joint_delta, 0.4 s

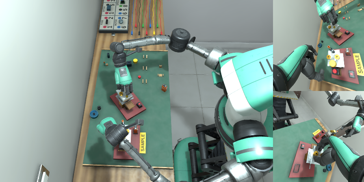R joints 102 41 -82 66 125 -93 -78, 553 -182 154, 0 0 -100, -30 95 0, 23, tips 15 28 124, 23 66 125, 6 65 125, -10 40 66, -21 39 59. L joints 88 29 -54 77 84 -81 -18, 605 76 183, 0 0 -100, -50 87 0, 38, tips 15 -10 114, 15 -83 115, 6 -43 74, -10 -41 66, -22 -39 60. Torso joints 218. Base. Camera 488 522 1157, 2 -57 -82, -100 -2 0

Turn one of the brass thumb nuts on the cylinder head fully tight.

R494500498503493505498496t500503499i500500500m500498500r500500499l500500500 L500500500500500500500501t500500500i500500500m500500499r500500500l500500500 B500500500
